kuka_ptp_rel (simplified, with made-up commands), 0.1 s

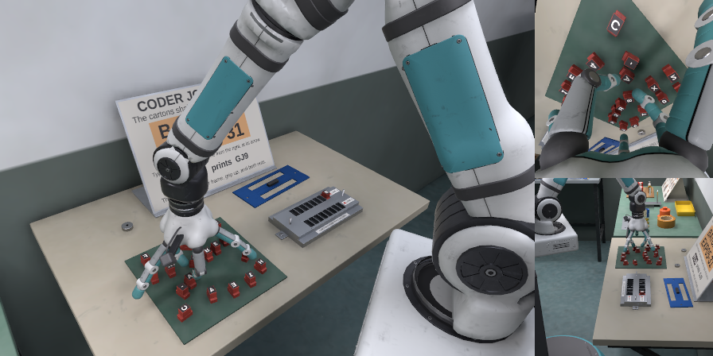R joints -2 25 121 -4 34 43, 501 5 49, 0 -4 -100, 79 -61 2, 92, tips 0 -22 147, 112 -36 129, 13 18 148, -69 95 129, -112 -36 129. Torso joints 701. Camera 174 427 604, 33 -77 -55, -90 -43 6

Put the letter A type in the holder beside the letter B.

GRIP(91.5)
SET_middle({middle_x -0.6, middle_y -1.2, middle_z -0.5})
